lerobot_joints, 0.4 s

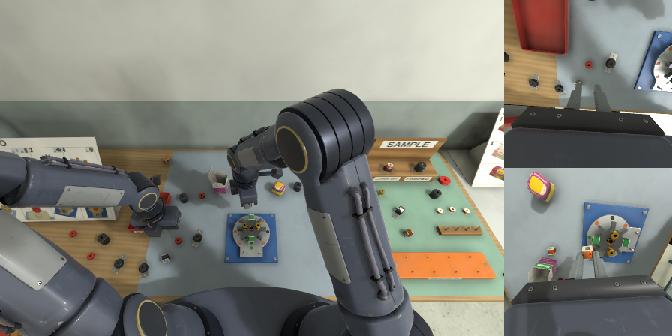R joints -45 55 -21 97 0 40 111, 433 18 921, 0 -1 -100, -98 -17 0, 18. L joints 28 26 22 131 -56 36 41, 330 248 921, 0 -1 -100, 0 -100 1, 23. Torso joints 584. Base. Head 0 52. Camera 48 2 1591, 61 0 -79, 0 -100 0
{"right_j1.pos": -44.8, "right_j2.pos": 55.2, "right_j3.pos": -21.3, "right_j4.pos": 97.2, "right_j5.pos": -0.3, "right_j6.pos": 39.9, "right_j7.pos": 110.9, "right_grip.pos": 16, "left_j1.pos": 27.5, "left_j2.pos": 25.9, "left_j3.pos": 21.7, "left_j4.pos": 130.6, "left_j5.pos": -55.6, "left_j6.pos": 35.8, "left_j7.pos": 41.1, "left_grip.pos": 21, "t1.pos": 584.0, "forward.pos": 0.0, "left.pos": 0.0, "turn_left.pos": 0.0, "pan.pos": 0.1, "tilt.pos": 52.0}

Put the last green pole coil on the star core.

{"right_j1.pos": -54.1, "right_j2.pos": 61.7, "right_j3.pos": -21.3, "right_j4.pos": 100.3, "right_j5.pos": 6.3, "right_j6.pos": 33.4, "right_j7.pos": 125.5, "right_grip.pos": 9, "left_j1.pos": 40.1, "left_j2.pos": 25.8, "left_j3.pos": 18.0, "left_j4.pos": 125.6, "left_j5.pos": -53.8, "left_j6.pos": 33.0, "left_j7.pos": 22.5, "left_grip.pos": 21, "t1.pos": 583.9, "forward.pos": 0.0, "left.pos": 0.1, "turn_left.pos": 0.0, "pan.pos": 0.0, "tilt.pos": 52.0}
